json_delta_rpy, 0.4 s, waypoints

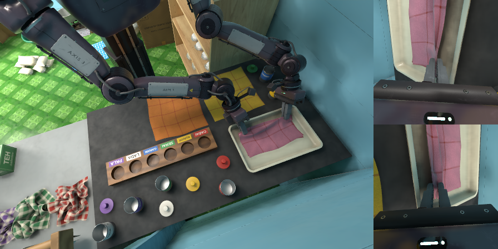R 550 114 32, 63 -1 -77, 73 -33 60, 10. L 631 290 31, 49 -36 -80, -73 33 -60, 3. Base. Camera 621 -205 693, -36 23 -91, 68 73 -8

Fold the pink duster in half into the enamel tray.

{"right": {"position": {"x": 0.4, "y": -0.2, "z": 0.8}, "rotation": {"roll": 0.0, "pitch": -0.1, "yaw": -0.1}, "grip": 0.14}, "left": {"position": {"x": -0.5, "y": 0.0, "z": 0.7}, "rotation": {"roll": -0.1, "pitch": -0.2, "yaw": 0.0}, "grip": 0.14}, "base": {"forward": -0.1, "left": 0.1, "turn_left": 0.0}}
